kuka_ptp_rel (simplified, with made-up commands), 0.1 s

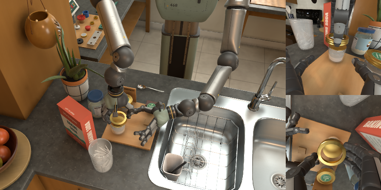R joints 109 19 -131 64 -66 29 -149, 672 -246 113, 1 -3 -100, 23 -97 3, 67, tips 0 -47 145, 23 33 147, 0 38 147, -23 31 146. L joints 36 2 -31 61 -47 2 105, 658 -173 66, 31 -93 -18, -95 -32 1, 93, tips 0 56 145, 23 -102 129, 0 -55 147, -23 -101 130. Torso joints 805. Base. Camera 1390 -50 1062, -67 -8 -74, -13 99 0

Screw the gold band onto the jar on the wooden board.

R: PTP_REL {A1 0.17, A2 0.27, A3 0.05, A4 0.60, A5 0.11, A6 -0.44, A7 -0.03}
R: GRIP(52.4)
L: PTP_REL {A1 0.13, A2 -0.16, A3 -0.08, A4 -0.56, A5 -0.12, A6 0.57, A7 -0.33}
L: GRIP(92.7)
